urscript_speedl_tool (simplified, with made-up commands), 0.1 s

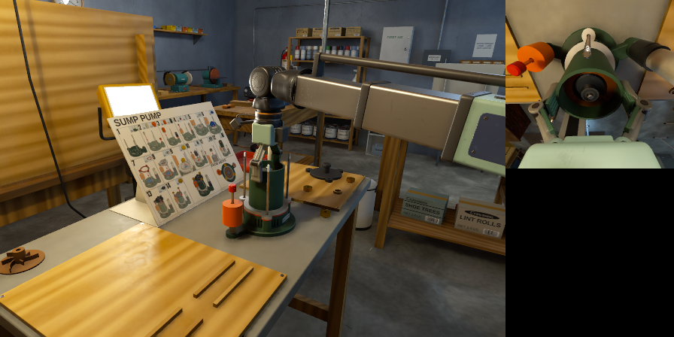R 40 280 780, 0 100 0, 50 0 87, 88. Base. Camera 406, 1 32 95, 100 -2 0

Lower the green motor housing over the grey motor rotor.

speedl(in_tool([-0.003, -0.001, 0.042, 0.00, 0.00, 0.00]), a=5)
rq_move(0)
set_base([0.000, 0.000, 0.00])
